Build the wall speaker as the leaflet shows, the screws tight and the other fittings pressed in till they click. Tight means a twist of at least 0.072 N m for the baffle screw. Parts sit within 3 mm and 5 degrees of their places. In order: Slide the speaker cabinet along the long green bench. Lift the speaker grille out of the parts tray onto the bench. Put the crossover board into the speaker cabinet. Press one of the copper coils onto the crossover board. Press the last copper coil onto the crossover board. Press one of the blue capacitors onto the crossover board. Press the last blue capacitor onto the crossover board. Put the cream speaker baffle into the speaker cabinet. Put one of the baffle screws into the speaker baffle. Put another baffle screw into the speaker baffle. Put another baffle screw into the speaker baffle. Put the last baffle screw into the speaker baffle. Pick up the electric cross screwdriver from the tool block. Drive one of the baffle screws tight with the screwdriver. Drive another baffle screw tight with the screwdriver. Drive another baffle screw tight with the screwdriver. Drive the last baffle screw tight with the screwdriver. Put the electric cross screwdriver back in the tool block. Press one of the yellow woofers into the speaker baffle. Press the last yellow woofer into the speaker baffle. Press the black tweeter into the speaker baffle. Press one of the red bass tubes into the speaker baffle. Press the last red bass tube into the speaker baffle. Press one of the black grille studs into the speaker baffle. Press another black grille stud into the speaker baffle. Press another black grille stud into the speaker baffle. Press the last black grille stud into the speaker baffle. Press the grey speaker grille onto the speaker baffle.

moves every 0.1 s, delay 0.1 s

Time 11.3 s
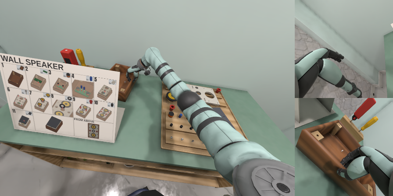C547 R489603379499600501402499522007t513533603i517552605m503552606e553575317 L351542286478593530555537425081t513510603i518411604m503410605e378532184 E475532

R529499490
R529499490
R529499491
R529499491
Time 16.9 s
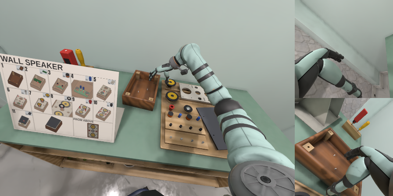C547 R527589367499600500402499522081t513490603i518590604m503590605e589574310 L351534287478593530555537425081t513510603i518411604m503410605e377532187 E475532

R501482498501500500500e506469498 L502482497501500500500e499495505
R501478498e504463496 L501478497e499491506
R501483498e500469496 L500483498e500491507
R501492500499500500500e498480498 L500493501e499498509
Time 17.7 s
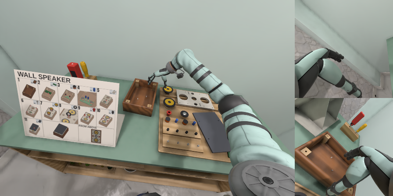C544 R523593373500600500402500521081t513490603i518589604m503590605e589568314 L348538292478593530556537426081t513510603i518411604m503410605e375539194 E475532

hold
B500499498
B499493492
B497484481
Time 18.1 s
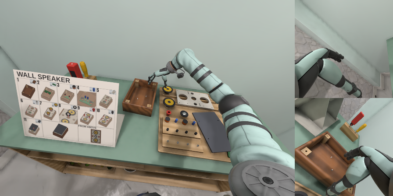C544 R524592373500600500402500521081t513490603i518589604m503590605e589568315 L348538291478593530556537426081t513510603i518411604m503410605e375539194 E475532

B495474469
B493465459
B491458450
B489451442
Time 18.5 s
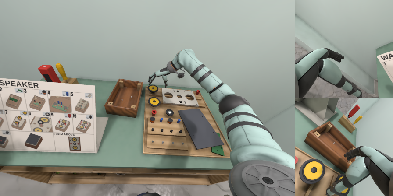C544 R524592373500600500402500521081t513490603i518589604m503590605e586568315 L349538292478593530556537426081t513510603i518411604m503410605e374539191 E475532

B487446435
B486442429
B485439426
B485437424
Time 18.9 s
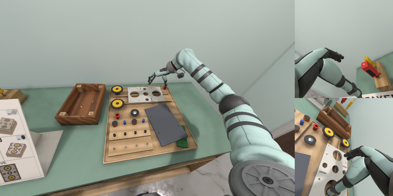C544 R524592373500600500402500521081t513490603i518589604m503590605e584568315 L348538291478593530556537426081t513510603i518411604m503410605e372539189 E475532

B485438424
B485439426
B486442430
B487446435
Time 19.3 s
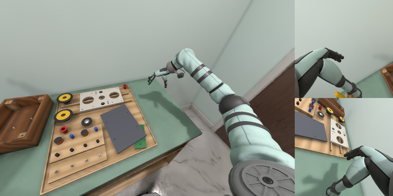C544 R523592372499600500402499521081t513490603i518589604m503590605e583567314 L348537291478593530556537426081t513510603i518411604m503410605e371539188 E475532

B489452441
B491459450
B493466460
B494474469
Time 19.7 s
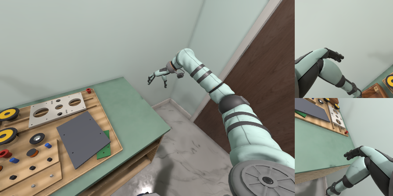C544 R523592373499600500402499521081t513490603i518589604m503590605e584568314 L348537291477593530555537426081t513510603i518411604m503410605e372539191 E474532

B496484480
hold
hold
hold
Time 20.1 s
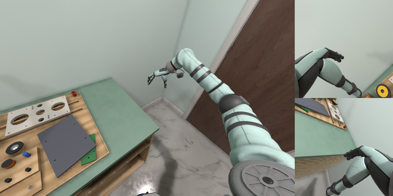C544 R522592373499600500402499521081t513490603i518589604m503590605e588568314 L347537291477593530556538426081t513510603i518411604m503410605e373539194 E474532

hold
hold
hold
hold
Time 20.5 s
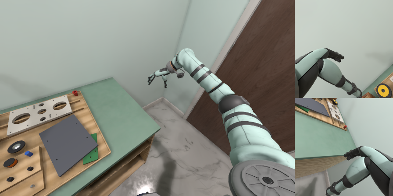C544 R523592373500600500402500521081t513490603i518589604m503590605e589568314 L348537291478593530556537426081t513510603i518411604m503410605e375539194 E475532

hold
hold
hold
hold
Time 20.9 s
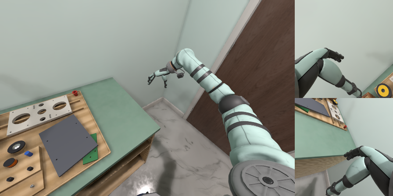C544 R523592373500600500402500521081t513490603i518589604m503590605e590568314 L348538291478593530556537426081t513510603i518411604m503410605e375539194 E475532

E511499
E534498
E567497
E599495
E623494
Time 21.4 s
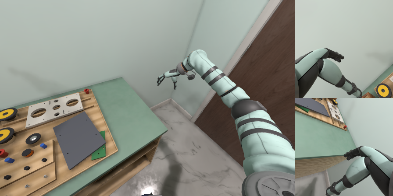C545 R541592369500600500406500533081t513490603i518589604m503590605e599568303 L357537310482593533546537419081t513510603i518411604m503410605e372539210 E482531

E636493
E635493
E622493
E597495
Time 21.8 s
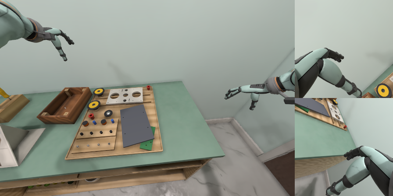C543 R617593318500600501443500582081t513490603i518589604m503590605e625568231 L432538377504593537491537408081t513510603i518411604m503410605e386540287 E518530

E562497
hold
hold
hold
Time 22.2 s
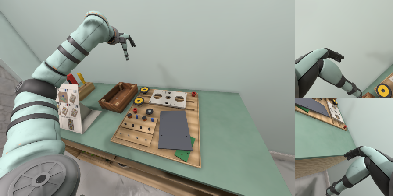C540 R637594285500600501466500594081t513490603i518589604m503590605e622569198 L474539390514593535467537413081t513510603i518411604m503410605e406541315 E534529

hold
hold
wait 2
R492492503500501500500 L506499494499499500500
R483488508500502501500 L513502489497499500500
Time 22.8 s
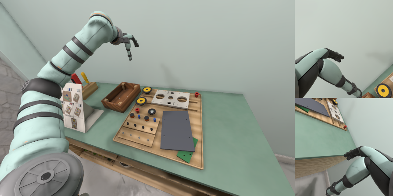C540 R637594283500600501467500594081t513490603i518589604m503590605e622569196 L476539390514593535466537414081t513510603i518411604m503410605e407541316 E534529

R472493515500504502500 L519516486495498500500
R463500520500506503500 L524530483494497499500
R459505523500507503500 L524537482494497499500
R457508524500506503500 L522539480494498500500
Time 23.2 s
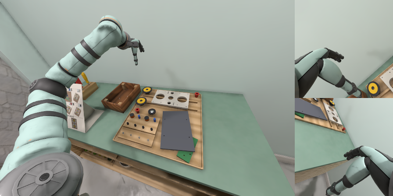C540 R626592290498600500473499596081t513490603i518589604m503590605e622569199 L484547384513595529469532410081t513510603i518411604m503410605e410543319 E534529

R457509523500506504500 L520540478494498500500
R457509522500507504500 L518540477493497499500
R457509523500507503500 L516540476493497499500
R457509523500506503500 L514540475494497500500
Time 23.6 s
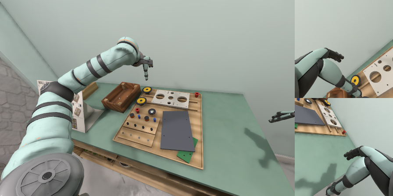C540 R606596300493600500483499599081t513490603i518589604m503590605e619572207 L494565375513597520473523407081t513510603i518411604m503410605e413548321 E534529

R457509523500506503500 L512541474493498500500
R458509523500506503500 L509540473493498499500
R457509523500506503500e483512531 L506540471494497499500
R457509523500507504500e480512531 L504540471494497500500
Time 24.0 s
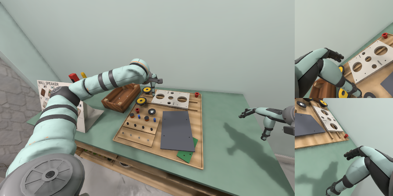C540 R587601311488599500493500600081t513490603i518589604m503590605e615575219 L500584363513598511477514404081t513510603i518411604m503410605e415555322 E534529

R458509523500507503500e479510530 L503539470493497500500
R458509523500506503500 L501539469493497500500
R458510522500506503500 L499540471494498500500
R458509522500507503500 L499538474495498500500
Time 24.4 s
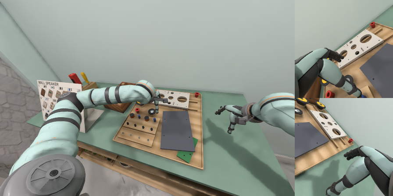C540 R568606322483599500503501600081t513490603i518589604m503590605e605579233 L501603350513599503482505402081t513510603i518411604m503410605e416562322 E534529

R459512522500507503500 L499532481
R463515520500506503500 L499525489498500500500
R473517514501504502500 L500513495
R484516507501502501500
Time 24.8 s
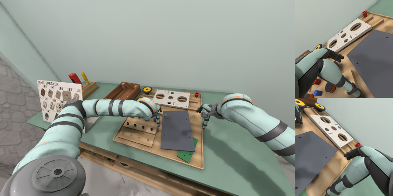C540 R549612332479598501513502599081t513490603i518589604m503590605e593582245 L501618342514599497484500401081t513510603i518411604m503410605e416570321 E534529

R493510502 L501498498
hold
hold
hold
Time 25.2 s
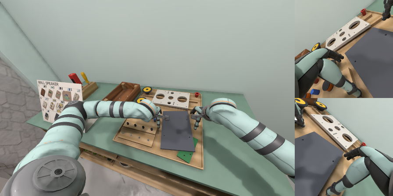C540 R545617334478598502515502599081t513490603i518589604m503590605e588585246 L501620341513599497484499401081t513510603i518411604m503410605e416571321 E534529

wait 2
R501498498
L500497498
R501498498
hold
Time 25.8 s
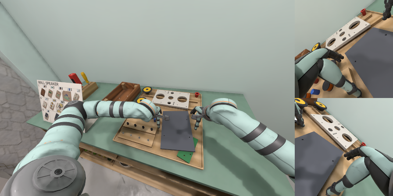C540 R545617334478598502515502599081t513490603i518589604m503590605e589585246 L501619341514599497484499401081t513510603i518411604m503410605e416571321 E534529

L501498499
hold
Lm500501500
R500498499 Li498500500m500513500
Li497500500m500540488
Li496500500m501546471
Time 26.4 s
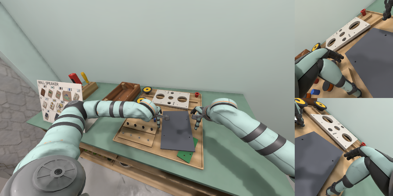C540 R545617334478598502515502599081t513490603i518589604m503590605e589585246 L501619341514599497484499401081t513510603i517411604m503414605e416571321 E534529

Li497500500m502534461
Lm502515470
hold
Lm500501495
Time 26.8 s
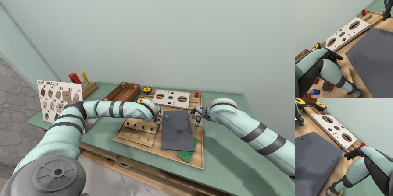C540 R545617334478598502515502599081t513490603i518589604m503590605e589585246 L501619341514599497484499401061t513510603i513411604m505462568e416571321 E534529

hold
Rm500499500
Ri498500500m500487500
Ri497500500m500460488
Ri496500500m501454471
